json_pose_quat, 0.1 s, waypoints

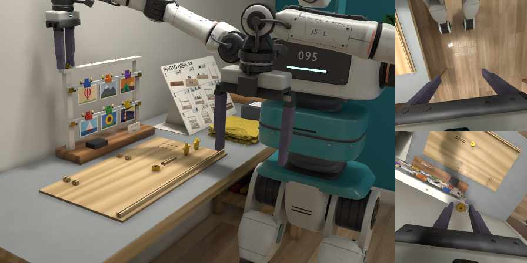R 240 -754 327, 0 -2 -100, 95 32 0, 48. L 440 -5 262, 0 0 -100, 0 100 0, 128. Base. Camera 1202 332 574, -81 -49 -31, -53 85 3
{"right": {"position": [0.240, -0.754, 0.327], "rotation": [0.006, 0.581, 0.814, -0.006], "gripper": 0.048}, "left": {"position": [0.440, -0.005, 0.262], "rotation": [0.000, 0.000, -1.000, 0.000], "gripper": 0.128}, "base": [0.000, 0.000, 0.000]}

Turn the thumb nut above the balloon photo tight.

{"right": {"position": [0.239, -0.754, 0.327], "rotation": [0.006, 0.584, 0.812, -0.006]}, "left": {"position": [0.441, -0.005, 0.262]}}
